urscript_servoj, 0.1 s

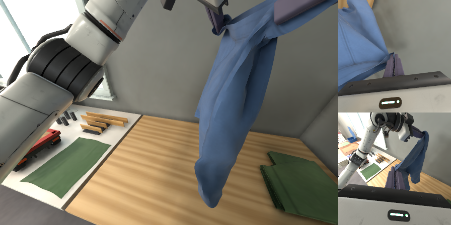R joints 123 49 -47 118 -75 87 59, 350 -91 1388, 66 58 -48, 55 -80 -22, 3. L joints 110 0 -49 57 -125 80 173, 649 -64 1401, 78 -42 -47, 62 63 46, 4. Torso joints 366. Base. Head 10 32. Camera 158 16 1356, 83 15 -53, 17 -98 0
servoj([2.1468, 0.8596, -0.8235, 2.0626, -1.3105, 1.5192, 1.0321]) # right
rq_move(248) # right
servoj([1.9258, -0.0001, -0.8492, 1.0001, -2.1730, 1.3912, 3.0122]) # left
rq_move(248) # left
set_torso([0.366])
set_base([0.000, 0.000, 0.0000])
set_head([0.1752, 0.5586])

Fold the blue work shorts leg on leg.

servoj([2.1373, 0.9025, -0.8120, 2.0865, -1.2926, 1.5348, 1.0187]) # right
rq_move(255) # right
servoj([1.8737, -0.0394, -0.7982, 1.0192, -2.2466, 1.3917, 3.0125]) # left
rq_move(255) # left
set_torso([0.367])
set_base([0.000, 0.000, 0.0003])
